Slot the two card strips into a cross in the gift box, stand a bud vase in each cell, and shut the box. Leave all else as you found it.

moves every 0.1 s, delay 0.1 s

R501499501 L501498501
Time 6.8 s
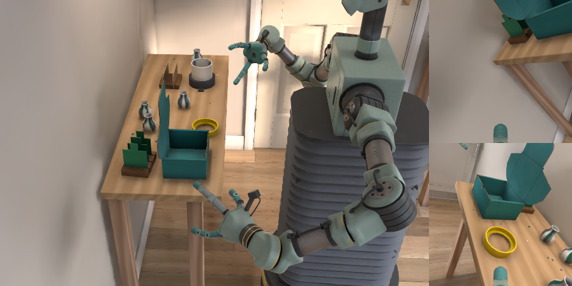C536 R529710656455507411412514546142t500418647i571541647m429541647e608752707 L499723490437507578578513562142t500582647i571459647m429459647e595682445

R501497501 L501497501
R501494501e499495500 L501493501e499496500
R501488500e500489500 L501487500e499490500
R501482500e500482499 L502481500e499483500
R502477500e500477500 L502476500e500479500
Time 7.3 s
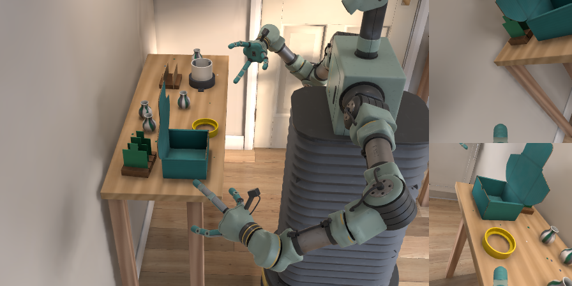C536 R529708656455507411412514546142t500418647i571541647m429541647e608750707 L499721490437507578578512562142t500582647i571459647m429459647e595680445

R502472501e498475501 L502472501e500476500
R501470501e497474502 L501470501e500475500
R501472501e497475501 L501472501e500476500
R501475501e499476500 L501474501e499477500
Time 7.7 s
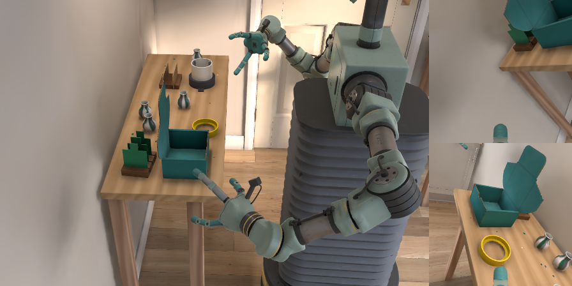C536 R529698656455507411412514546142t500418647i571541647m429541647e608741708 L499712490437507578578512562142t500582647i571459647m429459647e596671445

R501476500e500476500 L501475501e499478500
R501475500e499476500 L501474501e499477500
R501476500e499476500 L502475500e499478500
R501475501e499476500 L502475500e500478500
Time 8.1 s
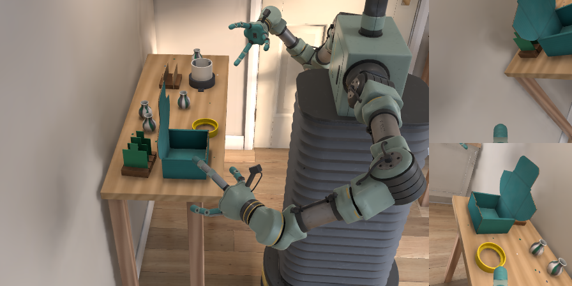C536 R529689656455507411412514546142t500418647i571541647m429541647e607732708 L499702490437507578578512562142t500582647i571459647m429459647e596661446

R501474501e499476500 L501474500e500478500
R501475501e500476499 L501475501e499478500
R502474501e499475500 L501473501e499476500
R502476501e500476500 L501475501e499477500
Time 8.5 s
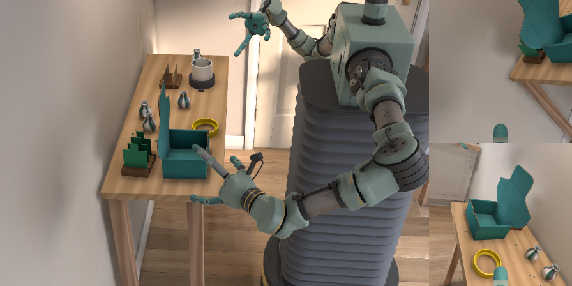C536 R529680656455507411412514546142t500418647i571541647m429541647e607723708 L499693490437507578578513562142t500582647i571459647m429459647e596652445

R502475501e499476500 L501475501e499478500
R501476501e500477499 L502477501e499479500
R501474500e499475500 L502474501e500477500
R501475500e500475500 L502474501e499477500
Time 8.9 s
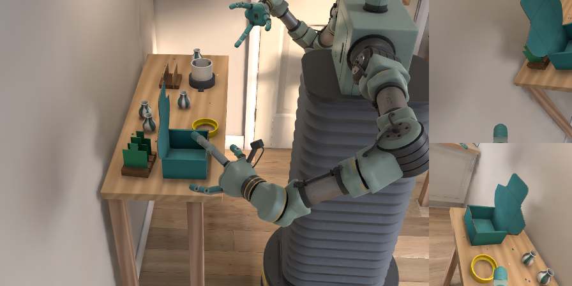C536 R529671656455507411412514546142t500418647i571541647m429541647e607714708 L499684490437507578578512562142t500582647i571459647m429459647e596643446

R501475500e500475500 L501474501e499477500
R501476501e500476499 L501475500e499478500
R501479501e501477498 L501478500e498480500
R501484501e503481497 L502483501e498484500
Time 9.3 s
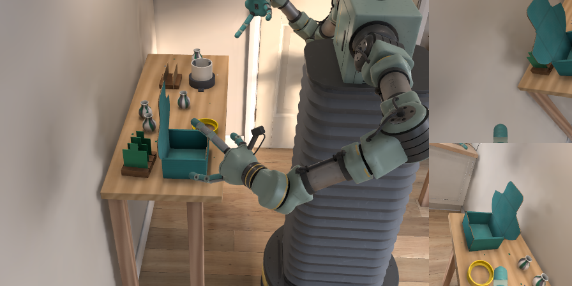C536 R529661656455507411412514546142t500418647i571541647m429541647e607705708 L499675490437507578578512562142t500582647i571459647m429459647e596634445

R502490501e502488498 L502489501e498490500
hold
hold
L501498501
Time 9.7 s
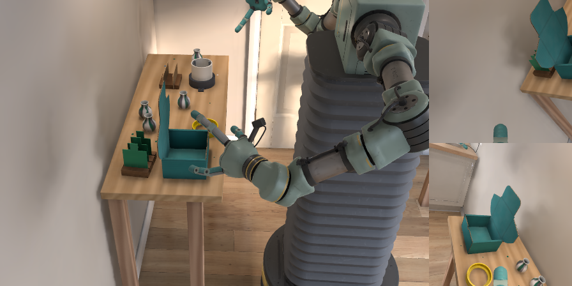C536 R529657656455507411412514546142t500418647i571541647m429541647e609699707 L499671490437507578578513561142t500582647i571459647m429459647e595629445

hold
hold
R502498499496499497500t500503500i497498500m503499500 L496505503496498503500t500497500i497502500m503502500
R503498498491497493500t500512500i490494500m510494500 L489513506492495505500t500488500i490506500m510506500
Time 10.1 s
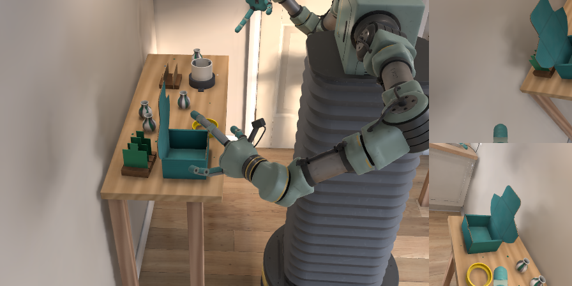C536 R529657656455507411412514546142t500418647i571541647m429541647e608700707 L499671490437507578578512562142t500582647i571459647m429459647e595629445

R505498496485494487500i490494500m510494500 L481525511486491508500t500488500i490506500m510506500
R506497495481492482500t500510499i491495499m509495499 L474533514480488509500t500490500i490505500m510505500
R507497494478491479500t500506499i491495499m509495499 L471540515476485508500t500494500i490505500m510505500
R507497494477490479500t500505500i490495500m510494500 L472540514474485506500t500495500i490506500m510506500
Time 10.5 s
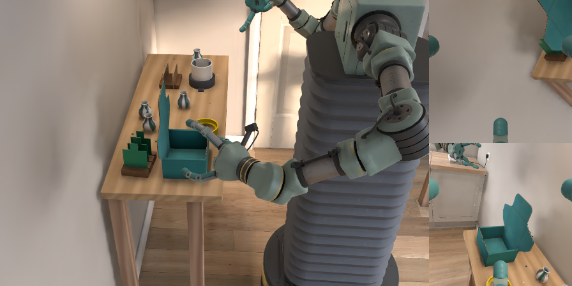C536 R531657655461499408413533536122t500431647i560534647m440534647e608702704 L492680493429513570570529565122t500569647i560465647m440465647e593636446

R506498495480491482500t500505500i489494500m510494500 L479534511476487502500t500495500i491506500m509506500
R504497497484493486500t500507500i489494500m511494500 L486526508480490500500t500494500i491506500m509506500
R503497499488495488500t500508500i490494500m510494500 L491521506484493498500t500493500i490506500m510506500
R503497500488495488500t500509500i490494500m510494500 L493520507484494497500t500492500i490506500m510506500
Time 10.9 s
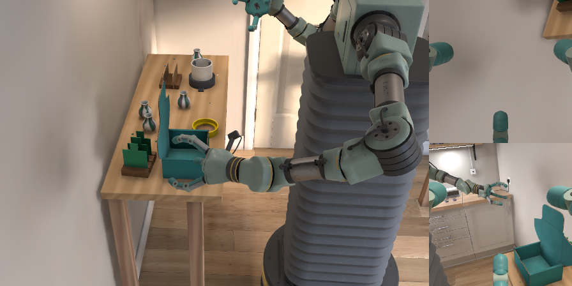C536 R533656653469483406422560515098t500438646i547527647m452528647e607707698 L482694496418527551557552564100t500562647i548472647m452472647e590646447

R502497501484494485500t500509500i490494500m510494500 L492523507480493495500t500491500i490506500m510506500
R500496502479492481500t500509500i490494500m510494500 L493526506474493493500t500491500i490506500m510506500
R498495503477491478500t500508500i490494500m510494500 L493523505470494491500t500491500i489506500m511506500
R497495505476491477500t500512500i490494500m510494500 L494518504469497490500t500490500i489506500m511506500e479528515
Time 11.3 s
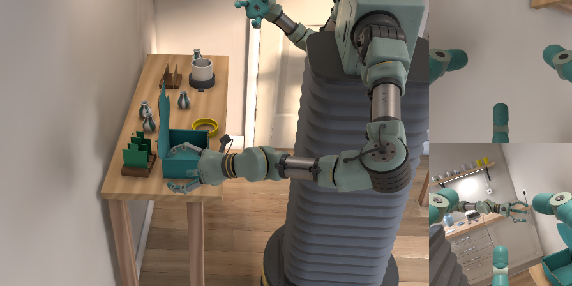C536 R533655653472470409435576495072t500449646i535521647m464521647e607710694 L479704499417543535556563553074t500551647i536479647m464479647e590660450

R494496508476492477500t500512500i496497500m504498500 L496512504469500489500t500488500i495503500m505503500e474518514
R492497510476493477500t500512500i496497500m504498500 L498506504470502489500t500488500i495503500m505503500
R490497512476494477500t500512500i497498500m504498500 L499499502471504490500t500487500i496502500m504502500
R488499514476494476500t500503499i493496498m507496498e501510480 L499496501473505491500t500496499i493504498m507504498
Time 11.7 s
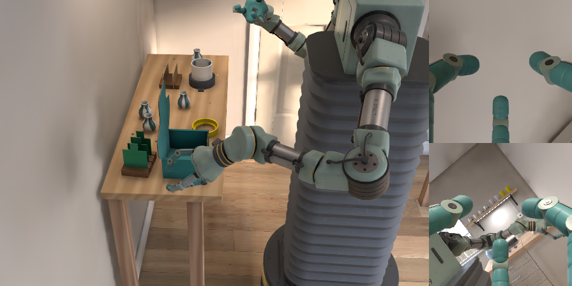C536 R530653655469452418462585464051t500463647i527516647m472516647e608714687 L477710499424563513564572527051t500538647i527484647m473484647e582668455

R485501516476495476500t500513495i480489491m521488491e501509483 L499494500479505493500t500486495i480511491m520511491
R482503517477495476500t500503499i496498499m504498499e503507486 L499495500485504495500t500496499i496502499m504502499
R480504517476496476500t500513497i488493495m512493495 L500496500492502497500t500488496i489506495m511506495
R478506518476497476500t500497503i510506505m489506505 Lt500503502i511494504m489494504
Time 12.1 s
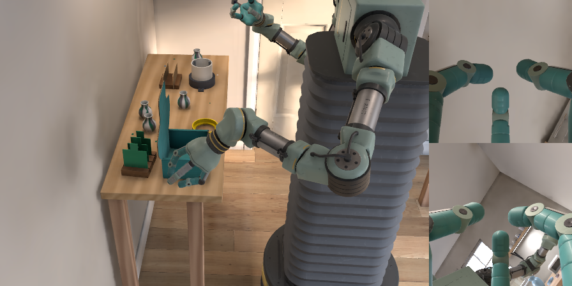C536 R524653661458440432491577437022t500475644i514508642m486508642e609718680 L476709499431572498572569502022t500525644i514492642m486492642e574669458

R476509518476499475500 L501498500t500504502
R475511519477500475500
R473513518478501474500i505503501
R472514519479502473500
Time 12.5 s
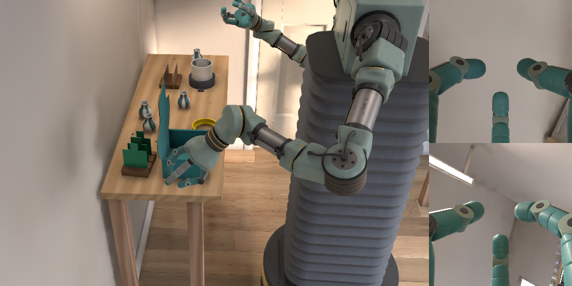C536 R514657668440438449515554417037t500473646i522513647m477513647e612719677 L476709499431573497573569500037t500527646i523487646m477487646e573669459

R470516517480504472500
R471516516482505472500
R475514512485505474500
R479510508489505477500
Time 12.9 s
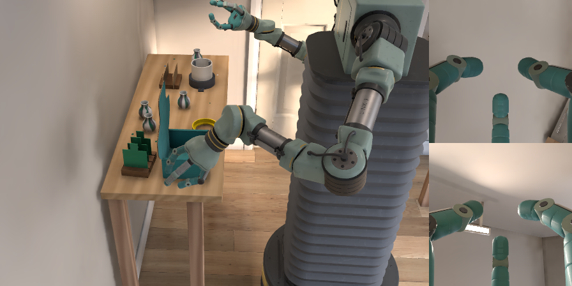C536 R502663675418453466525523406040t500472647i524514647m476514647e615715685 L476709499431573497573569500040t500528646i524486646m476486646e573669459

R482507506492505479500
R485506504495506478500e484412585
R486506505497507476500e474409571
R488506505500508474500
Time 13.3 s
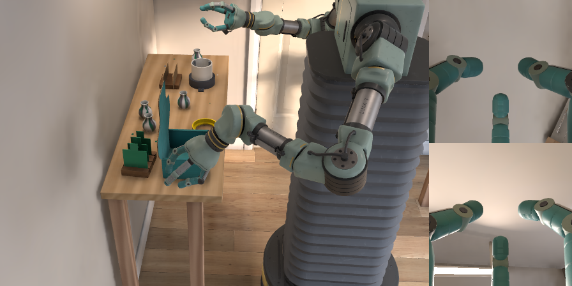C536 R494667677406475476524505403040t500472647i524514647m476514647e614692714 L476709499431573497573569500040t500528646i524486646m476486646e573669459

R491504504503509474500
R494501503504509474500
R498502502505509473500
R501503502505509472500
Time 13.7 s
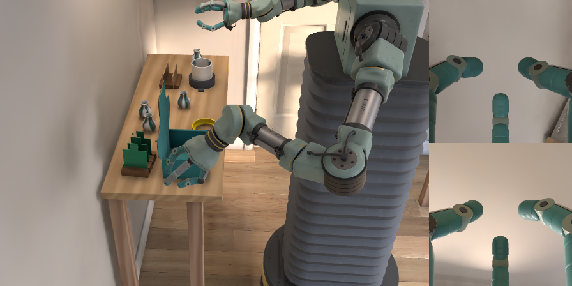C536 R489670679401506486514500401040t500472647i524514647m476514647e604666729 L476709499431573497573569500040t500528646i524486646m476486646e573669459

R505506503505510471500
R507511507504511469500
R510517511502513469500
R513521517499514471500
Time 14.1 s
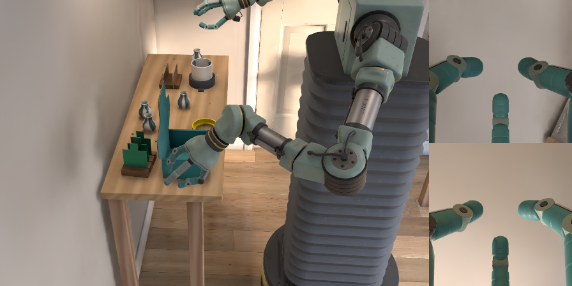C536 R490673681409541501501504400040t500472647i524514647m476514647e593657730 L476709499431573497573569500040t500528646i524486646m476486646e573669459

R514521518498514475500
R513516516498512481500
R509511510499508488500
R505505505
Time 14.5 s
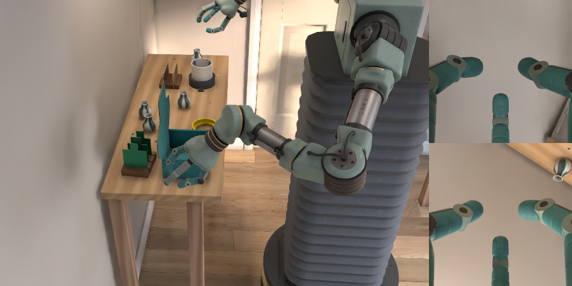C536 R495682687428568514486505401040t500472647i524514647m476514647e586654728 L476709499431573497573569500040t500528646i524486646m476486646e573669459

R502501502500502498500
hold
hold
hold
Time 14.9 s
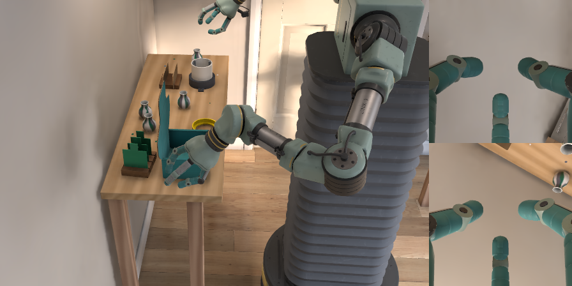C536 R496683689432572516482505402040t500472647i524514647m476514647e585654728 L476709499431573497573569500040t500528646i524486646m476486646e573669459

hold
hold
R502498500 L502498500
R503498500
L502498500
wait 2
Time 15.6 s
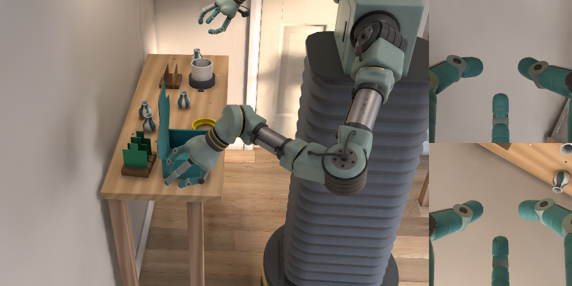C536 R496683689432572516482505402040t500472647i524514647m476514647e585654728 L476709499431573497573569500040t500528646i524486646m476486646e573669459

hold
B501498506
B503495518
L501498501 B506491533
B508487546
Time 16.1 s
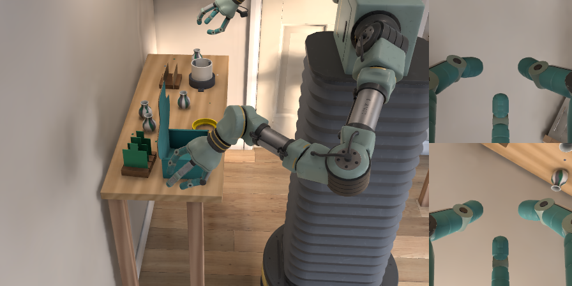C536 R494683686432572515484506401040t500472647i524514647m476514647e581654728 L478709496432573495573569502040t500528646i524486646m476486646e575669459

B511484556
B512481564
B513480571
B514479574
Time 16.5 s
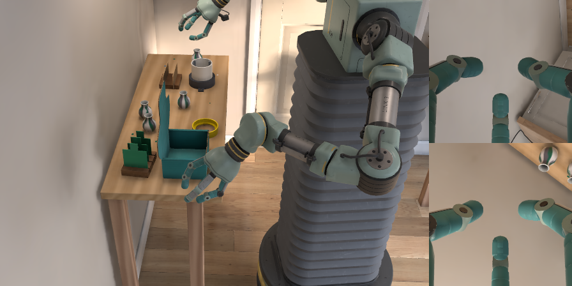C536 R475683672431572504500505400040t500472647i524514647m476514647e555654726 L490709482433573484572569514040t500528646i524486646m476486646e593669460

B515479574
B514480572
B512482566
B511484557
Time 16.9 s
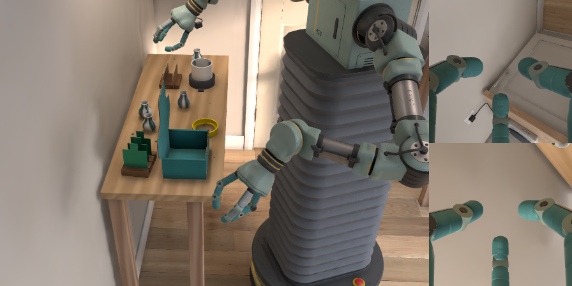C536 R455683647432572488522505403040t500472647i524514647m476514647e521654718 L512709465438573470567569529040t500528646i524486646m476486646e617669466

B509487547
B506490535
B503494521
hold
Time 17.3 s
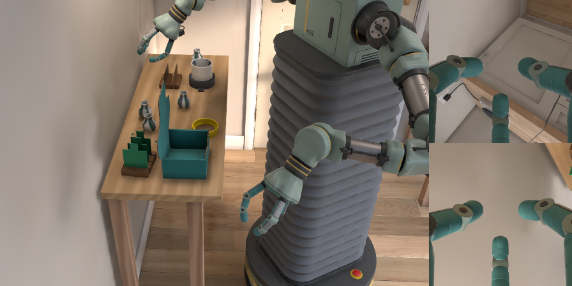C536 R445683628434572479536505407040t500472647i524514647m476514647e500654708 L527709456443573461562569538040t500528646i524486646m476486646e631668472

hold
hold
hold
hold
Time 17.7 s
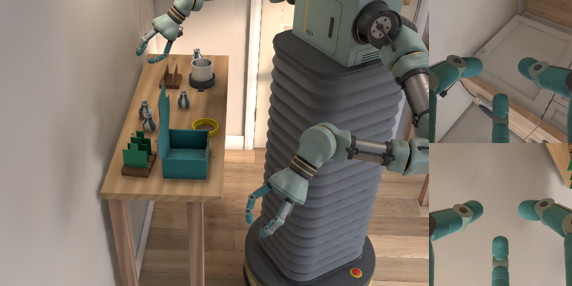C536 R445683626434572478537506407040t500472647i524514647m476514647e498654707 L529709456444573460561569539040t500528646i524486646m476486646e633668473

hold
hold
hold
hold
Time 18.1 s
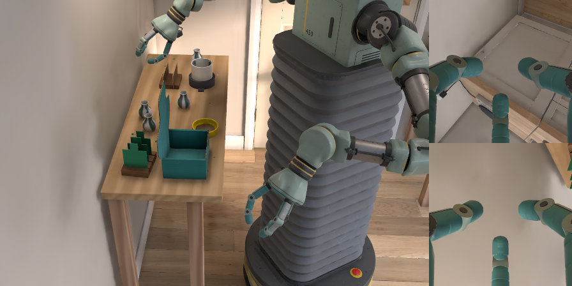C536 R444683626434572478537505407040t500472647i524514647m476514647e498654707 L529709456444573461561569539040t500528646i524486646m476486646e633669473

hold
Re500507498
Re500514494
Re501521492
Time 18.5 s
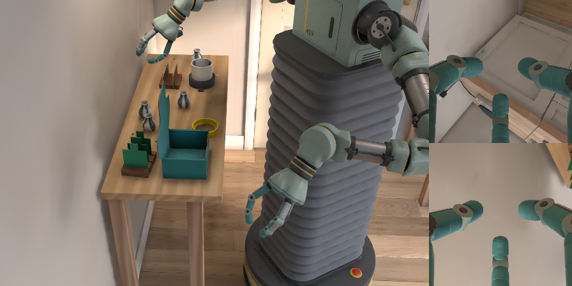C536 R445683626434572478538505407040t500472647i524514647m476514647e498655707 L529709455444573461561569539040t500528646i524486646m476486646e633668473

R501499500e501524490
Re502525489
Re502526488
Re503526488
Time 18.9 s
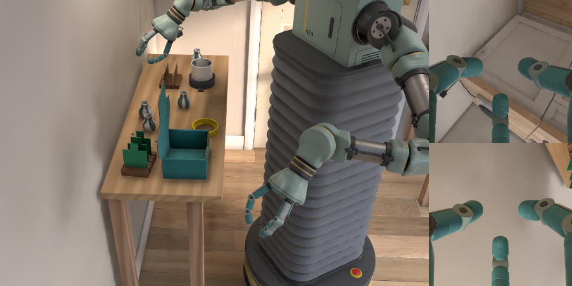C536 R444683626434572477538505407040t500472647i524514647m476514647e499662704 L529709456444573461561569539040t500528646i524486646m476486646e633669473

hold
hold
hold
hold
R503504509504498498500t500505500i493496500m505497500
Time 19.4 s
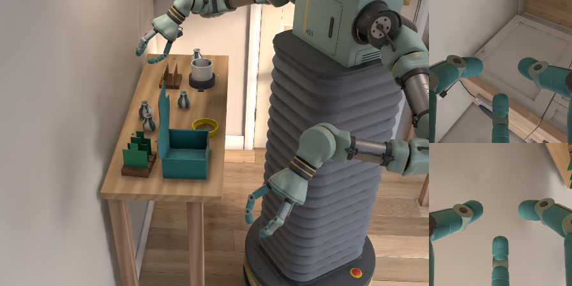C536 R445683626434572478537505407040t500472647i524514647m476514647e500669702 L529709455444573461561569539040t500528646i524486646m476486646e633668473

R505510518510496496500i491495500
R507519531517493493500t500505500i496497500m505497500
R509525540521490492500t500505500i496498500m505497500
R510529548524488490500t500503500i499500500m502499500
